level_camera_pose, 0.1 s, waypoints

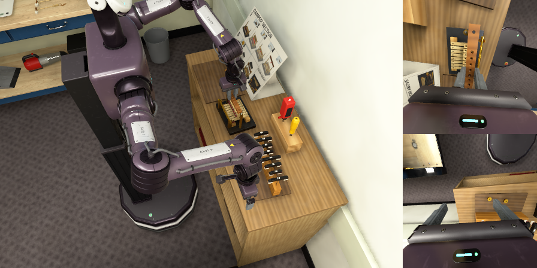R 107 1017 415, 0 100 0, -26 0 96, 110. L 97 1057 903, 0 100 0, -95 0 -32, 19. Base. Camera 1229, -4 83 55, 100 4 0
R527754354500600500474500596110 L524764476500600500405500468019 B500500500

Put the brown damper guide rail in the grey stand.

L526764476500600500405500468000 B499500500
